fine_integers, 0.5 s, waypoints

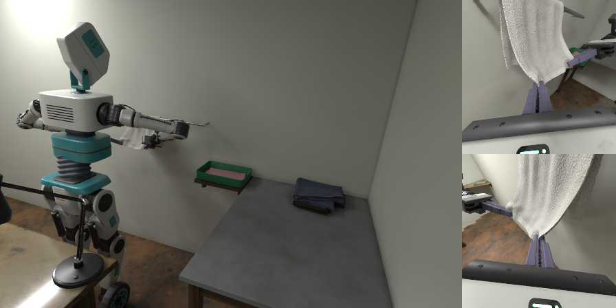R 459 -96 145, 45 73 -52, 71 -64 -29, 3. L 458 108 141, 56 -73 -38, -68 -67 29, 3. Base. Camera -1053 -1213 751, 90 30 -32, 34 -94 6
45910,-9629,14510,-21710,-7540,-10048,308,45752,10810,14115,20850,-6508,11900,327,0,0,0

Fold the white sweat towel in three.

42956,-9547,17971,-22311,-6674,-7948,0,42830,10759,17702,21608,-5701,9842,347,1,-1,-1
